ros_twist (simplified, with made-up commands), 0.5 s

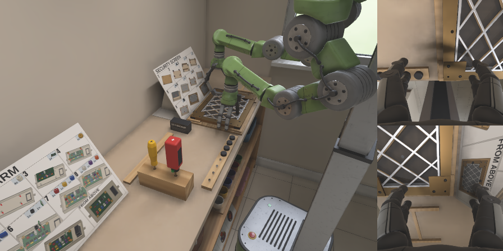R 616 -210 94, 0 0 -100, 98 21 0, 126, tips 18 -73 147, 18 73 147, -18 73 147, -18 -73 147. L 374 84 73, 0 0 -100, 16 -99 0, 126, tips 18 72 147, 18 -72 147, -18 -73 147, -18 73 147. Base. Camera -66 928 676, 52 -64 -56, -79 -61 -3

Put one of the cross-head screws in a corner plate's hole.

right_twist: {linear: {x: -0.040, y: 0.141, z: 0.043}, angular: {x: 0.00, y: 0.00, z: 0.49}}
right_gripper: {position: 0.092}
right_thumb: {thumb_x: 0.000, thumb_y: 0.026, thumb_z: 0.001}
right_index: {index_x: 0.000, index_y: -0.038, index_z: 0.001}
right_middle: {middle_x: 0.000, middle_y: -0.038, middle_z: 0.001}
right_ring: {ring_x: 0.000, ring_y: 0.038, ring_z: 0.001}
left_twist: {linear: {x: 0.000, y: 0.000, z: 0.000}, angular: {x: 0.00, y: 0.00, z: 0.00}}
left_gripper: {position: 0.092}
left_thumb: {thumb_x: 0.000, thumb_y: -0.016, thumb_z: 0.000}
left_index: {index_x: 0.000, index_y: 0.034, index_z: 0.001}
left_middle: {middle_x: 0.000, middle_y: 0.040, middle_z: 0.000}
left_ring: {ring_x: 0.000, ring_y: -0.040, ring_z: 0.000}
cmd_vel: {linear: {x: 0.000, y: 0.000}, angular: {z: 0.000}}
